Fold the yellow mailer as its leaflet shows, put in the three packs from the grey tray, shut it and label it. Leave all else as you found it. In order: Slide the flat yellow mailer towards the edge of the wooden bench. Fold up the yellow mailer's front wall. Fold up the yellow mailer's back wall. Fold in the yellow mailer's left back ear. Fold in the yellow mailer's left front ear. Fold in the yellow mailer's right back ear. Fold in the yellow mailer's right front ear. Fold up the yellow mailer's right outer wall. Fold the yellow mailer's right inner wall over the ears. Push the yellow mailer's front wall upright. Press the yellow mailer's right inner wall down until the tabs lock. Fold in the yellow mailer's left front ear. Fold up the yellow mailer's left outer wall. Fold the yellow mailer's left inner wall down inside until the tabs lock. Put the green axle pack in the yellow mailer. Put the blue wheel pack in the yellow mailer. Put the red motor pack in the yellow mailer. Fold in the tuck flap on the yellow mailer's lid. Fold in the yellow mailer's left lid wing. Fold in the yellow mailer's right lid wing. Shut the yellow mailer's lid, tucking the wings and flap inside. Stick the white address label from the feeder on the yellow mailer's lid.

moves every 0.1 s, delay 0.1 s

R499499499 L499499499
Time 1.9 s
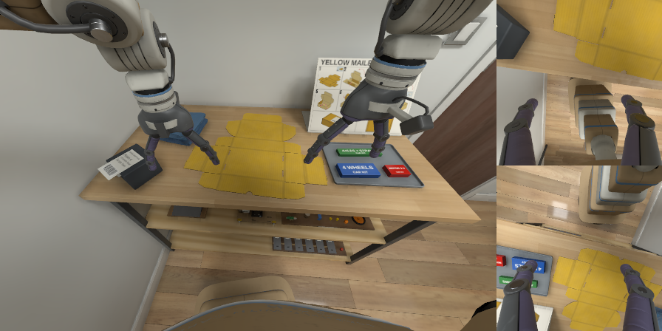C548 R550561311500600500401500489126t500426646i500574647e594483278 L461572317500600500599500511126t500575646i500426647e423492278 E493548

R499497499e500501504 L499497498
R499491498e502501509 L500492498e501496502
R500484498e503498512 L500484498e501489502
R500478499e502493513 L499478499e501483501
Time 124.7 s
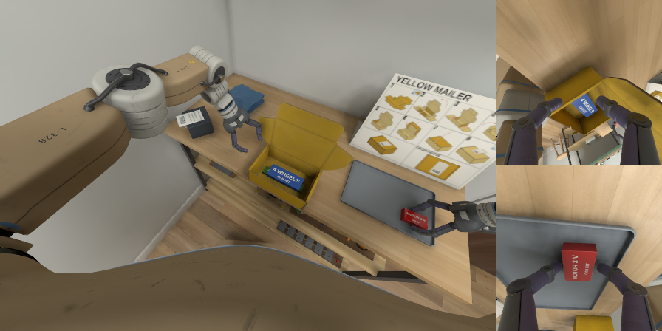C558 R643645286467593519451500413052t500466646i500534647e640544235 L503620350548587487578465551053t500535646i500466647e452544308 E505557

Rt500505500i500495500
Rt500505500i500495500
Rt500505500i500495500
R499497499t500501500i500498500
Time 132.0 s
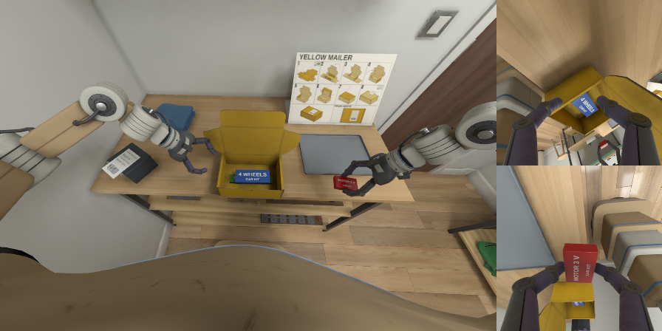C558 R575624313463593507482500402040t500472646i500528646e630544265 L464621331548587513542464584053t500535646i500466647e388566292 E505557

R434490524500491500500
R435491522501492500500
R433494519501494500500
R433498513500496500500
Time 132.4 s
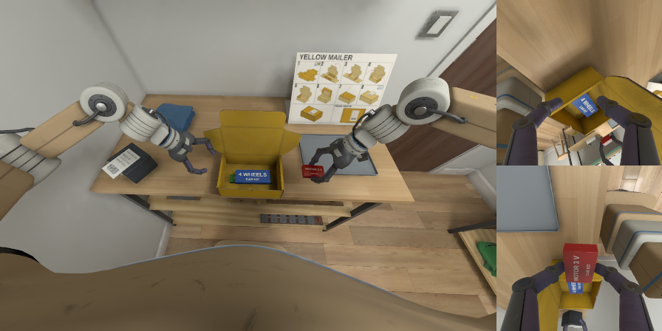C558 R548621323463593502493500400040t500472646i500528646e612545284 L464621331548587513542464584053t500535646i500466647e389566292 E505557

R433500508
R431501505
R432502503
R434505503
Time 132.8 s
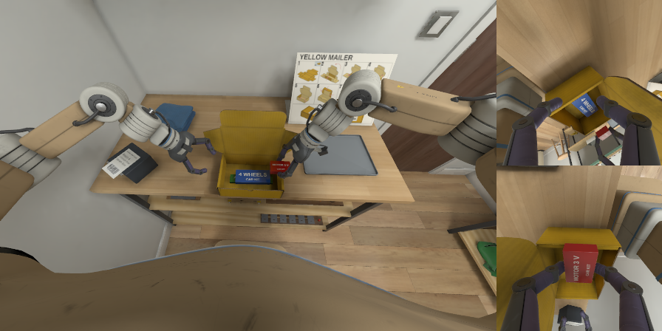C558 R521622326463593501495499400040t500472646i500528646e590547295 L464621331548587513542464584053t500535646i500466647e389566292 E505557

R444519503
R459531502
R479531500
R494524499
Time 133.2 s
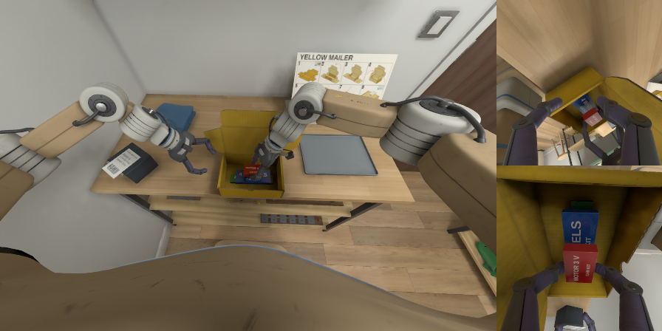C558 R503633327463593501495499400040t500472646i500528646e572553297 L465621331548587513542464584053t500535646i500466647e389566292 E505557

R502516499
R503508499
hold
R501500499
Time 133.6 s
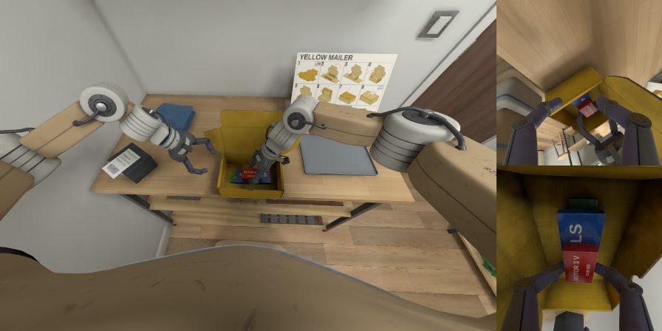C558 R503637327463593501495499400040t500472646i500528646e571556296 L465621331548587513542464584053t500535646i500466647e389566292 E505557

hold
hold
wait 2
R502498498
R503498498
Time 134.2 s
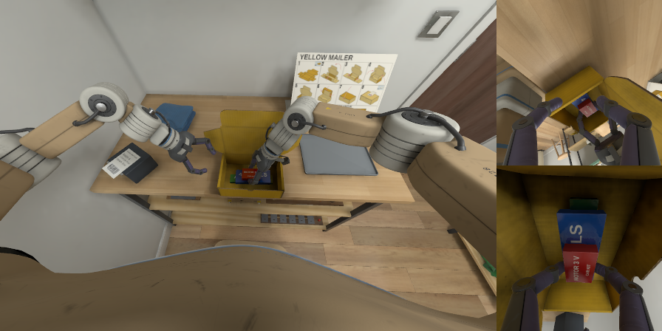C558 R503638327463593502495500400040t500472646i500528646e571556296 L465621331548587513542464584053t500535646i500466647e389566292 E505557

R503498498
hold
hold
Rt500508498i500489498 L499490499486487499500e504483512
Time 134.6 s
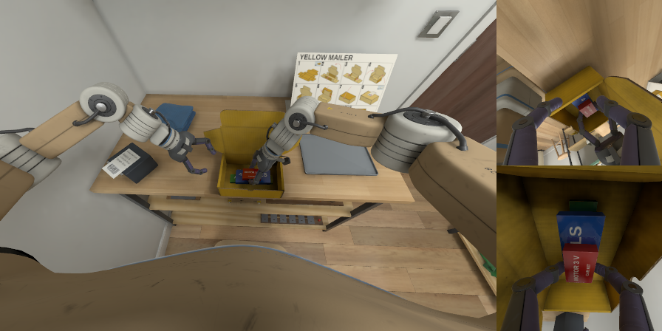C558 R503637327463593502495500400040t500472646i500528646e572556296 L465621331548587513542464584053t500535646i500466647e389566292 E505557

R502498498501500501500t500503499i500495499 L498481500472475499500e507467521
R509501498501501506500t500499500i500501500 L497476501466469499500e508460522
R516505498501502511500t500497500i500503500 L497476500465468499500e509464518
R520508497501502513500t500495500i500505500 L496476500465467499500e507466513
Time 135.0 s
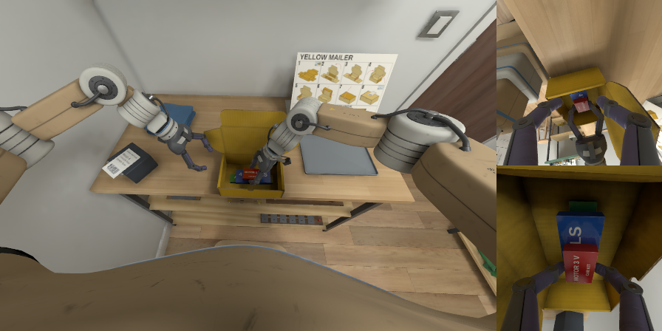C558 R505638327458591503494500400042t500471646i500530646e579558295 L464614331548588497510498599053t500535646i500466647e392552299 E505557

R518510497501502512500t500485500i500514500 L496476500464467499500e508468511
R512514497500502508500t500479500i500520500 L496477501465468498500e507471509
R506518498t500481499i500518499 L497478504465468498500e510478508
R502516499t500493500i500507500 L499480507465468498500e512482508
